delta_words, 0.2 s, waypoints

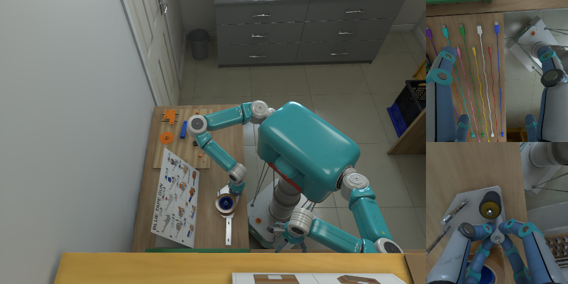R 50 1424 626, 0 100 1, 52 1 -85, 11, tips 0 -11 123, 12 0 122, 0 13 123, -12 0 123. L 239 1171 309, 0 100 0, -66 0 75, 126, tips 0 73 123, 73 0 123, 0 -73 123, -73 0 123. Camera 1476, -4 83 55, 100 5 0

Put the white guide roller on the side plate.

R left 1 up 1 tipaway 0 close 11t500504498i495500498m500494498r505500497 L right 0 tipaway 0
